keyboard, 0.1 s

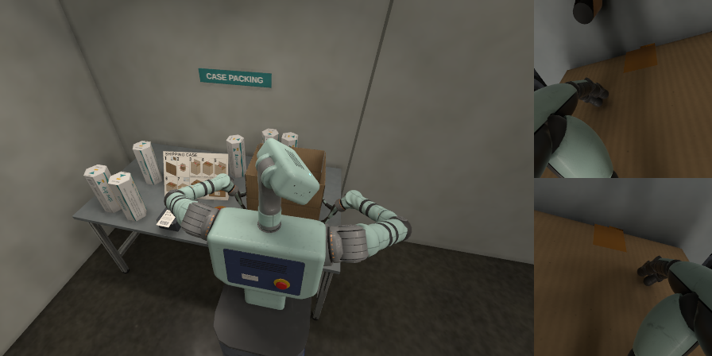R 270 978 910, -82 21 52, -7 88 -47, 81, tips 13 -31 89, 18 110 90, 5 109 92. L -76 978 979, 96 22 17, 12 -88 46, 81, tips 13 31 89, 18 -110 90, 6 -110 91. Base. Camera 1157, 0 64 77, 100 0 0

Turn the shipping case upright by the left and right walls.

R> d11 f3 s2 middle -1 1 -1 L> a10 f3 w2
